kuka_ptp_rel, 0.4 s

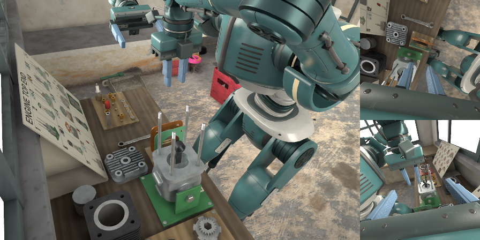R joints 97 86 -95 131 -20 47 -73, 316 -139 1072, 0 97 -26, 100 -1 -1, 110. L joints 125 13 -99 116 -59 75 12, 284 -16 1012, -1 -1 -100, -100 -8 1, 30. Torso joints 339. Base. Camera 563 511 1366, -39 -67 -63, -89 45 6

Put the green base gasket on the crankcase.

L: PTP_REL {A1 0.67, A2 -1.60, A3 -4.42, A4 2.07, A5 -1.56, A6 -5.43, A7 17.18}
